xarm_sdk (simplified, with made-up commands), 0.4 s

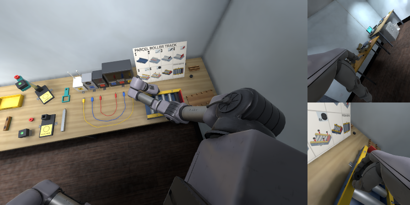R 407 -416 80, -1 0 -100, -76 -65 1, 25, tips 15 25 124, 22 65 126, 5 66 125, -12 43 56, -28 40 51. L 436 495 297, -26 37 -89, 11 -91 -41, 96, tips 15 12 123, 26 -105 124, 5 -106 125, -16 -106 122, -40 -102 103. Base. Head -60 68. Camera 189 -49 924, 19 -32 -93, -87 -50 0
right.set_servo_cartesian([407.5, -415.6, 80.4, 179.7, 0.4, -49.8])
right.set_gripper_position(223)
right.move_thumb(14.9, 25.1, 124.3)
right.move_index(22.0, 64.8, 125.5)
right.move_middle(5.0, 65.8, 125.3)
right.move_ring(-11.8, 42.7, 55.7)
right.move_little(-27.8, 40.4, 51.1)
left.set_servo_cartesian([435.9, 495.3, 296.7, -155.3, 11.3, 11.8])
left.set_gripper_position(850)
left.move_thumb(15.0, 12.0, 123.1)
left.move_index(25.9, -105.4, 124.4)
left.move_middle(5.0, -106.2, 125.3)
left.move_ring(-16.1, -106.4, 121.7)
left.move_little(-39.7, -102.0, 103.2)
base.move(0.0, 0.0, 0.0)
head.move(-60.0, 68.0)

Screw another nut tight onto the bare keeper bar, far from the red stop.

right.set_servo_cartesian([409.0, -414.4, 79.2, 180.1, 0.2, -12.4])
right.set_gripper_position(297)
right.move_thumb(15.0, 20.9, 124.4)
right.move_index(22.1, 69.0, 125.5)
right.move_middle(5.0, 70.1, 125.2)
right.move_ring(-11.6, 42.7, 55.7)
right.move_little(-27.4, 39.7, 50.8)
left.set_servo_cartesian([435.7, 495.3, 296.6, -155.3, 11.3, 11.8])
left.move_thumb(15.0, 11.9, 123.1)
